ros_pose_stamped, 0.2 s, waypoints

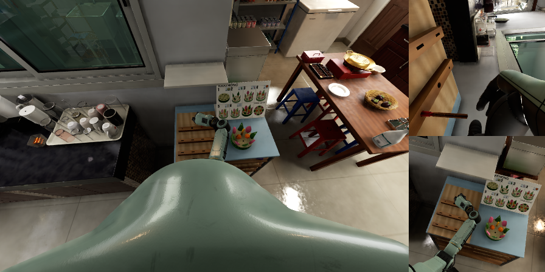R 725 -33 142, 78 1 -63, 13 98 17, 10, tips 22 35 129, 24 77 131, 7 52 89, -14 48 80. Camera 97 -6 952, 50 -4 -86, -8 -100 0
pose: {position: {x: 0.7253, y: -0.0325, z: 0.1416}, orientation: {x: 0.095, y: 0.898, z: 0.049, w: 0.426}}
gripper: {position: 0.0101}
thumb: {thumb_x: 0.0221, thumb_y: 0.0355, thumb_z: 0.1285}
index: {index_x: 0.0236, index_y: 0.0769, index_z: 0.1307}
middle: {middle_x: 0.0074, middle_y: 0.0524, middle_z: 0.0894}
ring: {ring_x: -0.0137, ring_y: 0.0480, ring_z: 0.0801}

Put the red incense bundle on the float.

pose: {position: {x: 0.7261, y: -0.0347, z: 0.1276}, orientation: {x: 0.094, y: 0.898, z: 0.048, w: 0.427}}
thumb: {thumb_x: 0.0221, thumb_y: 0.0352, thumb_z: 0.1282}
index: {index_x: 0.0235, index_y: 0.0770, index_z: 0.1308}
middle: {middle_x: 0.0073, middle_y: 0.0525, middle_z: 0.0896}
ring: {ring_x: -0.0137, ring_y: 0.0480, ring_z: 0.0794}
